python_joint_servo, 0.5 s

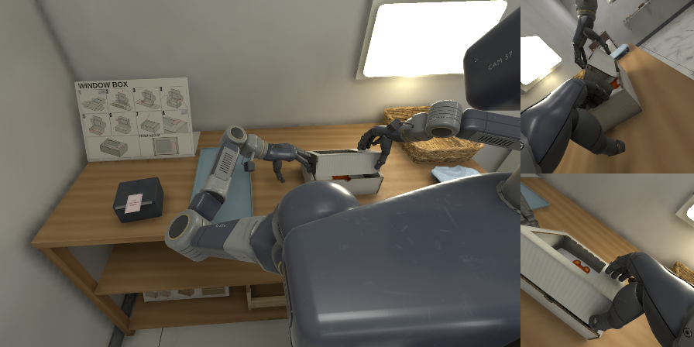R joints 46 95 -84 112 65 -61 65, 496 -76 906, 5 22 -97, 98 20 10, 77, tips 15 -1 124, 21 92 126, 4 91 125, -12 92 121, -27 92 108. L joints 54 64 -70 76 119 -81 -73, 492 156 848, 2 -43 -90, -2 90 -43, 77, tips 15 -1 125, 21 -92 125, 4 -94 125, -12 -93 122, -28 -93 108. Torso joints 434. Base. Camera -138 299 1400, 76 -3 -65, -6 -100 -2
right.servo_j([0.810, 1.650, -1.467, 1.952, 1.138, -1.073, 1.132])
right.gripper.move(0.077)
right.move_thumb(0.015, -0.001, 0.124)
right.move_index(0.021, 0.092, 0.126)
right.move_middle(0.004, 0.091, 0.125)
right.move_ring(-0.012, 0.092, 0.121)
right.move_little(-0.027, 0.092, 0.108)
left.servo_j([0.947, 1.124, -1.226, 1.335, 2.082, -1.410, -1.271])
left.gripper.move(0.077)
left.move_thumb(0.015, -0.001, 0.125)
left.move_index(0.021, -0.092, 0.125)
left.move_middle(0.004, -0.094, 0.125)
left.move_ring(-0.012, -0.093, 0.122)
left.move_little(-0.028, -0.093, 0.108)
torso.move(0.434)
base.move(0.000, 0.000, 0.000)

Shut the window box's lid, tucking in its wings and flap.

right.servo_j([0.857, 1.583, -1.561, 2.077, 0.936, -1.032, 1.260])
right.gripper.move(0.074)
right.move_thumb(0.015, 0.003, 0.125)
right.move_index(0.021, 0.092, 0.125)
right.move_middle(0.004, 0.091, 0.126)
right.move_ring(-0.012, 0.093, 0.121)
right.move_little(-0.028, 0.094, 0.107)
left.servo_j([0.937, 1.128, -1.241, 1.331, 2.065, -1.407, -1.265])
left.gripper.move(0.075)
left.move_index(0.021, -0.092, 0.126)
left.move_middle(0.003, -0.090, 0.127)
left.move_little(-0.028, -0.094, 0.108)
